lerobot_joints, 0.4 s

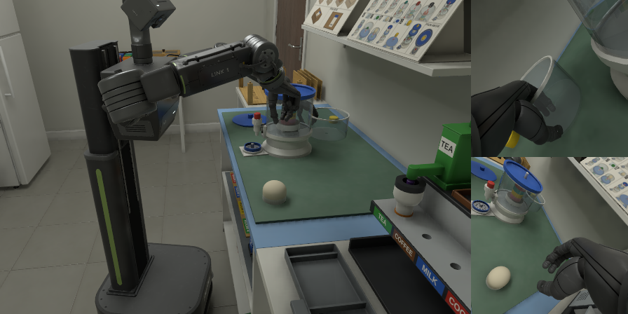R joints 135 64 -117 99 121 -65 -17, 503 -260 291, 0 0 -100, 66 75 0, 19, tips 13 24 104, 20 55 105, 6 56 105, -8 34 55, -18 33 50. L joints 102 61 -123 86 79 -20 19, 629 356 57, 22 -1 -98, -94 28 -21, 24, tips 13 -21 104, 18 -57 105, 3 -58 105, -10 -58 102, -23 -60 92. Torso joints 638. Base. Camera 494 -1147 603, -11 89 -43, 99 12 -1
{"right_j1.pos": 135.2, "right_j2.pos": 63.6, "right_j3.pos": -116.9, "right_j4.pos": 99.3, "right_j5.pos": 121.0, "right_j6.pos": -65.2, "right_j7.pos": -16.8, "right_grip.pos": 24, "right_thumb_x.pos": 12.5, "right_thumb_y.pos": 23.9, "right_thumb_z.pos": 104.2, "right_index_x.pos": 19.7, "right_index_y.pos": 55.5, "right_index_z.pos": 104.8, "right_middle_x.pos": 5.7, "right_middle_y.pos": 55.8, "right_middle_z.pos": 104.7, "right_ring_x.pos": -8.1, "right_ring_y.pos": 34.2, "right_ring_z.pos": 55.1, "right_little_x.pos": -18.3, "right_little_y.pos": 33.0, "right_little_z.pos": 49.8, "left_j1.pos": 101.6, "left_j2.pos": 61.5, "left_j3.pos": -122.8, "left_j4.pos": 86.0, "left_j5.pos": 78.6, "left_j6.pos": -19.9, "left_j7.pos": 19.3, "left_grip.pos": 30, "left_thumb_x.pos": 12.8, "left_thumb_y.pos": -20.8, "left_thumb_z.pos": 104.1, "left_index_x.pos": 17.8, "left_index_y.pos": -56.7, "left_index_z.pos": 104.8, "left_middle_x.pos": 3.3, "left_middle_y.pos": -57.7, "left_middle_z.pos": 105.2, "left_ring_x.pos": -10.5, "left_ring_y.pos": -57.9, "left_ring_z.pos": 102.2, "left_little_x.pos": -23.0, "left_little_y.pos": -60.3, "left_little_z.pos": 92.0, "t1.pos": 637.8, "forward.pos": 0.0, "left.pos": 0.0, "turn_left.pos": 0.0}

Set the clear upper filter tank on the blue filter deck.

{"right_j1.pos": 135.2, "right_j2.pos": 63.6, "right_j3.pos": -116.9, "right_j4.pos": 99.3, "right_j5.pos": 121.0, "right_j6.pos": -65.2, "right_j7.pos": -16.8, "right_grip.pos": 24, "right_thumb_x.pos": 12.6, "right_thumb_y.pos": 23.9, "right_thumb_z.pos": 104.2, "right_index_x.pos": 19.7, "right_index_y.pos": 55.5, "right_index_z.pos": 104.8, "right_middle_x.pos": 5.7, "right_middle_y.pos": 56.0, "right_middle_z.pos": 104.7, "right_ring_x.pos": -8.1, "right_ring_y.pos": 34.4, "right_ring_z.pos": 55.0, "right_little_x.pos": -18.0, "right_little_y.pos": 33.0, "right_little_z.pos": 49.2, "left_j1.pos": 101.2, "left_j2.pos": 61.4, "left_j3.pos": -122.8, "left_j4.pos": 85.9, "left_j5.pos": 77.9, "left_j6.pos": -19.6, "left_j7.pos": 19.9, "left_grip.pos": 16, "left_thumb_x.pos": 12.8, "left_thumb_y.pos": -24.8, "left_thumb_z.pos": 104.1, "left_index_x.pos": 17.8, "left_index_y.pos": -49.6, "left_index_z.pos": 105.4, "left_middle_x.pos": 3.3, "left_middle_y.pos": -50.2, "left_middle_z.pos": 105.2, "left_ring_x.pos": -10.5, "left_ring_y.pos": -50.1, "left_ring_z.pos": 102.3, "left_little_x.pos": -23.1, "left_little_y.pos": -52.6, "left_little_z.pos": 92.0, "t1.pos": 637.8, "forward.pos": 0.0, "left.pos": 0.2, "turn_left.pos": 0.0}
